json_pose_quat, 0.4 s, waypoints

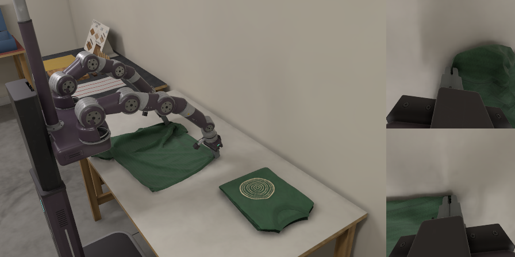R 646 -217 19, 28 9 -96, 12 -99 -6, 5. L 605 235 30, 34 -14 -93, -19 -98 8, 3. Base. Camera -288 -1581 1137, 44 75 -50, 84 -54 -6
{"right": {"position": [0.646, -0.217, 0.019], "rotation": [0.036, -0.988, -0.054, -0.141], "gripper": 0.005}, "left": {"position": [0.605, 0.235, 0.030], "rotation": [0.057, 0.978, -0.085, 0.179], "gripper": 0.003}, "base": [0.000, 0.000, 0.000]}

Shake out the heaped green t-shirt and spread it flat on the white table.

{"right": {"position": [0.643, -0.219, 0.024], "rotation": [0.009, -0.988, -0.050, -0.146], "gripper": 0.002}, "left": {"rotation": [0.056, 0.979, -0.085, 0.179]}}
